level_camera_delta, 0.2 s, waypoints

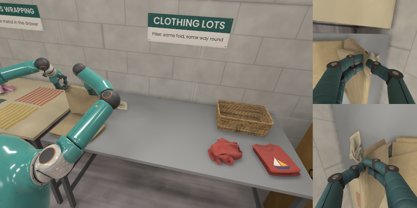R -364 569 1061, 14 83 53, -20 55 -81, 0, tips 0 -8 144, 12 5 145, -12 9 146. L -595 566 1121, 14 83 53, 20 -55 81, 1, tips 0 10 144, 12 -10 144, -12 -7 146. Base. Camera 828, 2 52 85, 100 -4 0

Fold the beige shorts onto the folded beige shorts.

R499523493500500500500t500523486i500482491m500481490 L498523494500500500499t500479487i500514493m500518491 B500500500
